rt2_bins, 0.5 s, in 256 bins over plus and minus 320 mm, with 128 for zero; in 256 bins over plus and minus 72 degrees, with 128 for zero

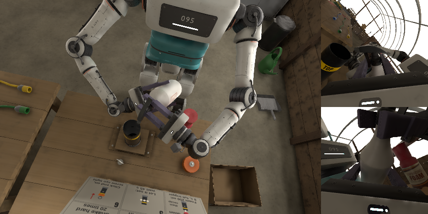R 349 5 220, -32 85 41, 65 51 -56, 85. L 440 -90 267, -50 -87 0, -44 26 86, 44. Base. Camera 712 -51 845, -42 4 -91, -18 97 13

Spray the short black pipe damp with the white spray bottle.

0 128 128 128 128 128 128 96 128 128 128 128 128 128 103 128 128 128
